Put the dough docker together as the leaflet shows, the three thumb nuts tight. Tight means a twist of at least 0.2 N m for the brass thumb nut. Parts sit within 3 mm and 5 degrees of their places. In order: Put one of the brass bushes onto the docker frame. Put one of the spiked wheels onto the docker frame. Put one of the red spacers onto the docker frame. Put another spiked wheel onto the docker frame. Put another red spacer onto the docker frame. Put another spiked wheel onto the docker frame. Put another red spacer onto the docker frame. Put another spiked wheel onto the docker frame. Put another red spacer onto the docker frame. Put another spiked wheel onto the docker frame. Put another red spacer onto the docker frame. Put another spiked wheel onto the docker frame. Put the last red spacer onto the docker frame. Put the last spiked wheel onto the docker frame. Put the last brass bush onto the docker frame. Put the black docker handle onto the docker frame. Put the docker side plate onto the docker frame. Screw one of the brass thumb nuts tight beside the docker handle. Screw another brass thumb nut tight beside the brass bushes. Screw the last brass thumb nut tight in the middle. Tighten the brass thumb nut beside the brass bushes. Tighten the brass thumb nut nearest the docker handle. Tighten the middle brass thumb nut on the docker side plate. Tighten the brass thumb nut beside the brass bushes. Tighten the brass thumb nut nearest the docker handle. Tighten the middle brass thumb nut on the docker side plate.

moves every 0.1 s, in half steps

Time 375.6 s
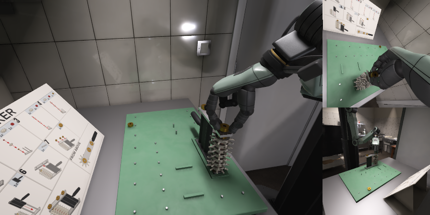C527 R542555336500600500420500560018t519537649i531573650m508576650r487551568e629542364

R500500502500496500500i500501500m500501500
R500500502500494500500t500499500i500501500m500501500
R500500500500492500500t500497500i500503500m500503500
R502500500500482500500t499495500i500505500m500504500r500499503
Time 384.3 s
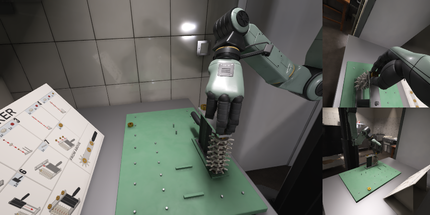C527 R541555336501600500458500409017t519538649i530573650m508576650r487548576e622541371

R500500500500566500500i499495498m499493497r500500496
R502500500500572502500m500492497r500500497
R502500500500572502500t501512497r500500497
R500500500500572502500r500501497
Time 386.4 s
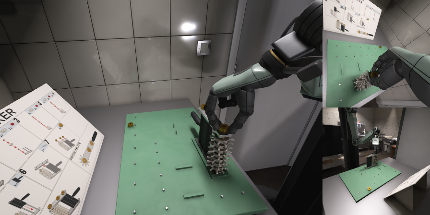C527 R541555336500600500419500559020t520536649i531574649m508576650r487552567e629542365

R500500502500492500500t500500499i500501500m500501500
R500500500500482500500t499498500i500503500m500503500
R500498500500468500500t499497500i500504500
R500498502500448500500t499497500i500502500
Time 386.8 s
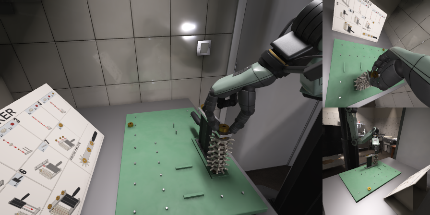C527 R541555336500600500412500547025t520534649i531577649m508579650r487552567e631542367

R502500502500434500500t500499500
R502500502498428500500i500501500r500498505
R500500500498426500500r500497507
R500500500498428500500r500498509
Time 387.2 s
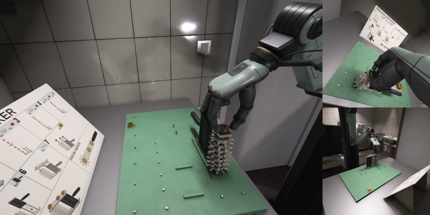C527 R542555336501600500400501496027t520533649i531578650m508579650r487550571e638542371

R498500500500430500500r500499507
R498500500500430502500
R500500500498430500500t499500500i500501501r500500503
R500500500498430500500
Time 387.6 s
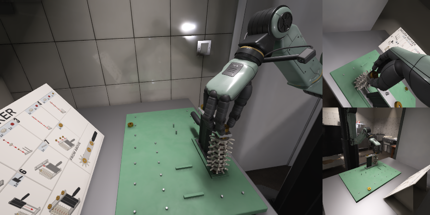C527 R541555336500600501416500445027t520533649i531579650m508579650r487549579e636542371

R498498500498428500500r500500501
R498500500500428498500
R500500502500428498500
R500500502500440498500
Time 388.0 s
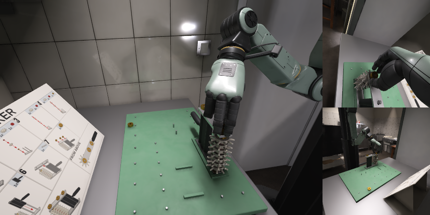C527 R541555336500600500457500410028t519533649i531580651m508579650r487549579e624541371

R498500500500456498500
R500500500500474498500
hold
hold
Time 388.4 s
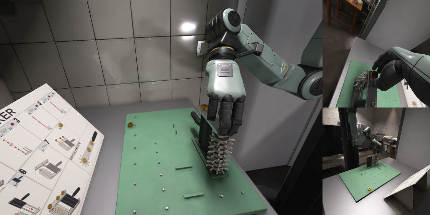C527 R541555336500600500478500402028t519533649i531580651m508579650r487549579e618540371

Rt500502500i500497500m500498500
R502500500t500505500i500493500m500495500
R502500500500502500500t500505500i500493500m500494500
Rt500505500i500493500m500494500
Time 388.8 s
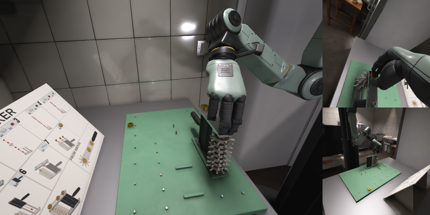C527 R542555336500600500477500403020t519536649i531575651m508576650r487549580e618540371

R502500502500504500500t501502499i500497499m500498499
R500500502500508500500t501507498i499496498m500497498r500500498
R500500502500518500500t502512496i499494497m500495497r500500496
R500500502500530500500t502513496m499494497
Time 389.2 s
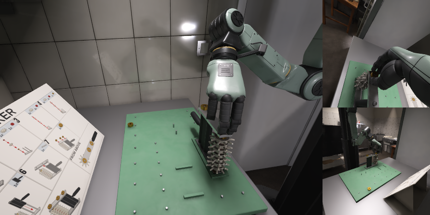C527 R542555336501600500470500405018t519537648i531573650m508575650r487549577e620541371

R502500500500544500500i499493498m499493498r500500497
R502498500500556502500r500500497
R500498500502564502500t501511497r500500497
R500500500502564500500i498493498m500494497r500500497
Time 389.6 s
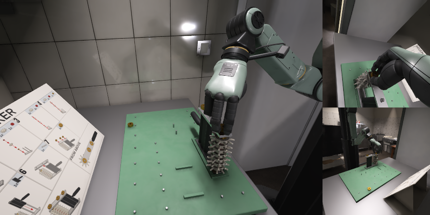C527 R542555336500600500435500424016t520538648i532573650m508574650r487549573e630542371

R500500500500564500500r500501497
R500500502500564502500
R500498502500564502500r500501497
R502498502500564500500
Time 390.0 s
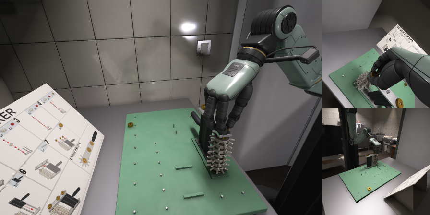C527 R542556336500600500409500458016t520538648i531573650m508574650r487550570e639542372

R502500502500564500500
R500500500502564500500r500502498
R500500502502564500500
R500500502502564500500
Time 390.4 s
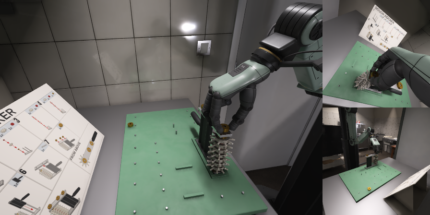C527 R542556336500600500401500511016t520538648i531573650m508574649r487552567e638542371

R500500502500564500500
R498500502500562500500
R498498502502550500500
R500498502502536500500
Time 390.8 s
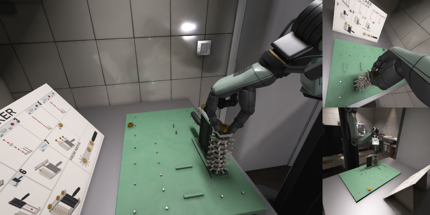C527 R542556336500600500415500553016t520538648i531573650m508574649r487552567e631542366

R500498502500518498500
R500498502500506498500
hold
hold
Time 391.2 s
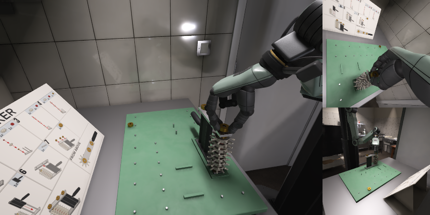C527 R542555336500600500420500561016t520538648i531573650m508574649r487552567e629542364

R500500502500498500500t499509498i499495499m500496499
Rt500503499i500498499m500499499
R502498502500496500500t500499500i500501500m500501500
hold
R500500502500496500500i500501500m500501500
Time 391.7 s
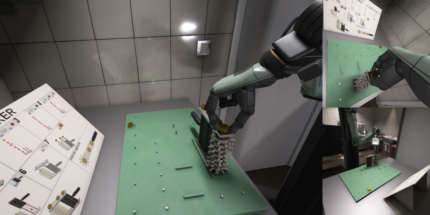C527 R542555336500600500419500559020t520535648i531574650m508575649r487552567e629542365

R500500502500492500500t500499500i500501500m500501500
R500500500500480500500t500498500i500503500m500503500
R500500500500466500500t500497500i499504500m500503500
R502500502500450500500t500498500
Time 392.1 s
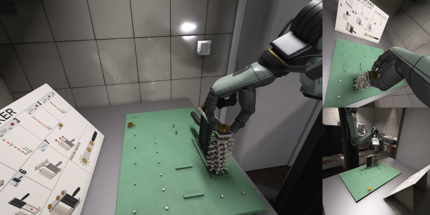C527 R542556336500600501409500542025t520533648i531578650m508578649r487552567e632542367

R502500502500434500500i500503500m500502500r500498504
R500498500498428500500r500497507
R500498500498428500500r500497509
R500500500498428500500r500499507
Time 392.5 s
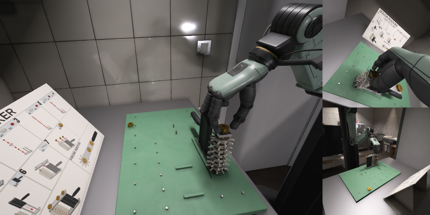C527 R542555336501600501401501489028t520533648i531580650m508579649r487549575e639542372

R498500500498428502500r500500505
R500500500498430502500r500500503
R500500500500430500500
R500500502500430500500
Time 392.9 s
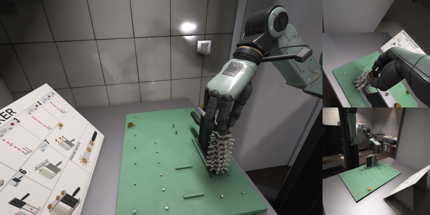C527 R542555336500600500416500445028t520533648i531580650m508579649r487549579e637542371

R498500500500428500500
R498500500500428498500
R498500500500428498500
R498500502500440498500
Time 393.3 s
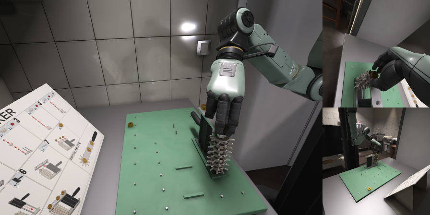C527 R542555336499600500463500407028t520533648i531580650m508579649r487549579e625541371

R500500502500456498500
R502498500500474498500
hold
R500500500
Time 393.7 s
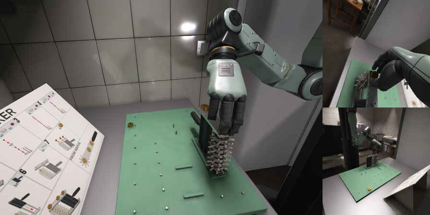C527 R542555337500600500478500402028t520533648i531580650m508579649r487549579e618540371

hold
Ri500497499
Rt500504500i500494499m500496500
hold
R500500498t500504500i499496500m500496500
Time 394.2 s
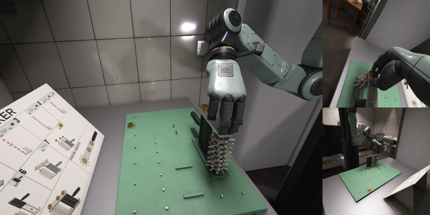C527 R542555337500600500478500403021t520535648i531575649m508577650r487549579e618540371

R500500498500502500500t500503500i499496500m500501500
R500500500500504500500i499500500m500499500
R500500500500506500500t500507498i500499499m500497499r500500498
R500500500500516500500t500508498i500498499m500496499r500500496
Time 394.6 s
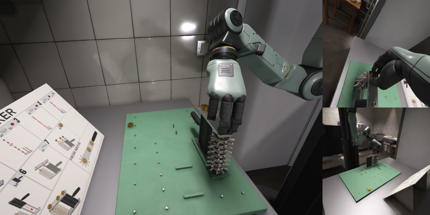C527 R542555336500600500476500403020t520536649i530574650m508576650r487549579e619540371

R500500500500530500500
R500500500500548500500t501508498i499496499m500495498r500500497
R500500500500564500500r500500497
R502500500500572502500t501509498r500500497
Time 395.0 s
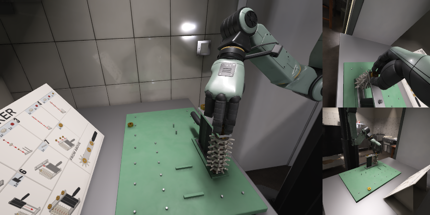C527 R541555336501600500449501414018t519537648i531574649m508576650r487549575e628542371

R502500500500572502500t501510497i499496499m500494498r500501497
R500500500500572502500t502511497i499495499r500501497
R500500500500570500500m500493498r500501497
R500500502500570500500r500501497
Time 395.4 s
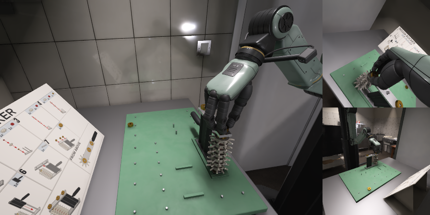C527 R542555336501600500409500459018t520538648i530574650m508576650r487550570e638542372

R500500502502570500500t501511497
R500500502502570500500
R500500502502572500500r500501499
R500500502500574500500
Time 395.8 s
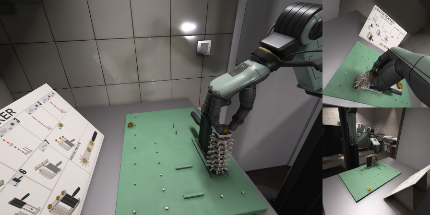C527 R542555336500600500400500505018t520538648i530574650m508575650r487550568e638542371

R498500502500574500500
R498500502502564500500
R500500502502548500500
R500500502500528500500
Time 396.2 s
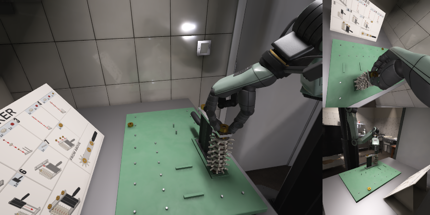C527 R541555336500600500415500553017t520538648i530573650m508575650r487551568e630542366

R500500502500512498500
hold
hold
R500500502500498500500t500508498i500497499m499496498
Rt500502500i500499500m500499500
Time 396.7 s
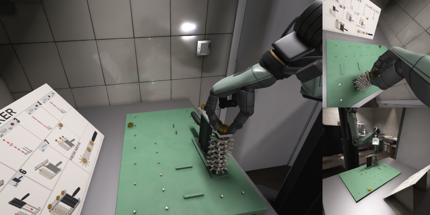C527 R541555336500600500420500561018t520537648i530573650m508575650r487551568e629542364

R502500502500496500500t500499500i500501500m500501500
hold
R500500502500494498500i500501500m500501500
R500500502500492500500t500499500i500501500m500501500
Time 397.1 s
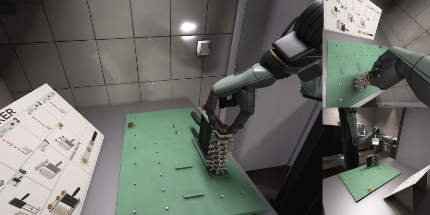C527 R542555336500600500419500558021t521535649i531575650m508576650r487551568e629542365

R500500500500482500500t500497500i500503500m500503500
R500500500500466500500i499503500
R500500502500448500500
R502500502500434500500t499500500i500502500m500501500r500498505
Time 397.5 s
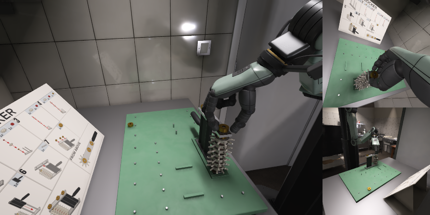C527 R541556336501600500409500542026t521533649i530578650m508579650r487551568e634542368

R500498500498428500500r500497508
R500498500498428500500t499500500r500497508
R500500500498428502500r500499506
R498500500498430502500r500500504
